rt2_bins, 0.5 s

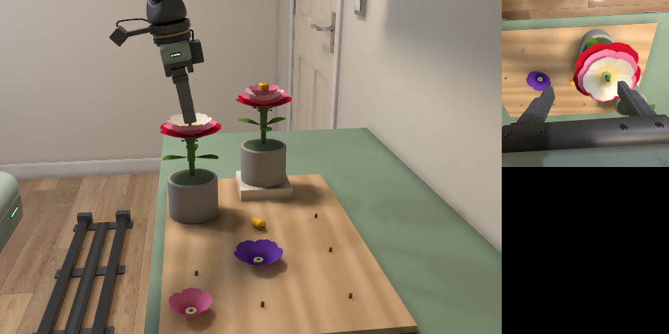R 451 164 1022, 16 2 -99, -5 100 1, 91. Base. Camera 455 -760 1275, 11 92 -37, 99 -12 0

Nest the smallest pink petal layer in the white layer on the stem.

0 126 41 121 126 138 117 44 128 128 128
